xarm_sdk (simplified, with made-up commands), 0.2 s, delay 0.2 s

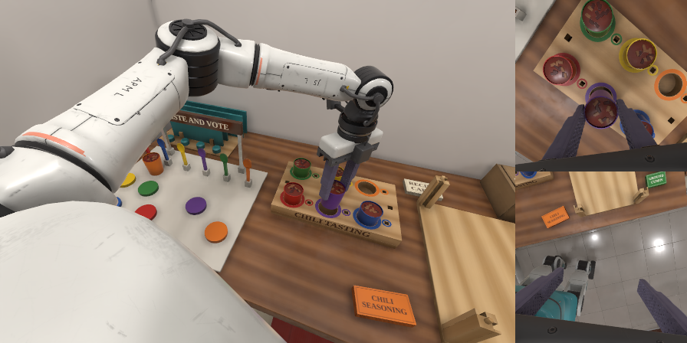R 300 -250 386, 0 0 -100, 0 -100 0, 128. L 547 175 112, 0 0 -100, 94 -35 0, 53. Base. Head 43 42. Camera 132 57 527, 54 50 -67, 68 -74 0
right.set_servo_cartesian([299.6, -250.2, 386.2, 180.0, 0.0, 0.0])
right.set_gripper_position(850)
left.set_servo_cartesian([546.9, 175.3, 112.3, -180.0, 0.1, 69.4])
left.set_gripper_position(352)
base.move(0.0, 0.0, 0.0)
head.move(42.6, 42.4)

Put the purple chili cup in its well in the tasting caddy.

right.set_servo_cartesian([299.4, -250.4, 386.2, 180.0, 0.0, 0.0])
left.set_servo_cartesian([546.7, 175.4, 101.6, -180.0, 0.0, 69.4])
left.set_gripper_position(333)
base.move(0.0, -0.1, 0.0)
